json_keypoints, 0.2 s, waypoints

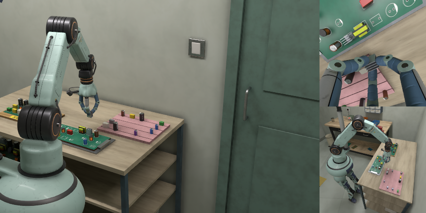R 494 194 106, 0 -1 -100, 87 49 -1, 15, tips 0 -16 146, 13 7 146, -14 8 146. Base. Camera -924 -955 918, 81 43 -40, 47 -88 1
{"arm": {"points": [493.9, 195.3, 225.8, 478.5, 185.5, 105.9, 509.0, 202.6, 105.7], "thumb": [0.0, -16.1, 146.0], "index": [12.8, 7.2, 146.0], "middle": [-13.8, 7.7, 146.2]}, "base": [0.0, 0.0, 0.000]}

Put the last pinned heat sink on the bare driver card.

{"arm": {"points": [455.9, 226.1, 218.3, 446.2, 219.3, 98.4, 464.0, 229.3, 98.2], "thumb": [0.0, -9.5, 142.9], "index": [4.4, 2.3, 141.2], "middle": [-4.8, 2.5, 141.6]}}
